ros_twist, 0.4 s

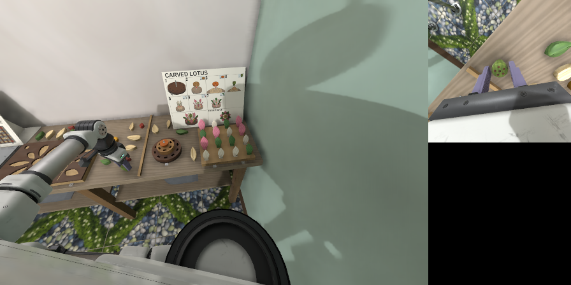R 516 465 833, 0 0 -100, 22 97 0, 40. Base. Camera 247 13 1387, 64 10 -76, 16 -99 0

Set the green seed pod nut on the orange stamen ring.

twist: {linear: {x: 0.000, y: 0.000, z: 0.009}, angular: {x: 0.00, y: 0.00, z: 0.00}}
gripper: {position: 0.024}
cmd_vel: {linear: {x: 0.000, y: 0.000}, angular: {z: 0.000}}
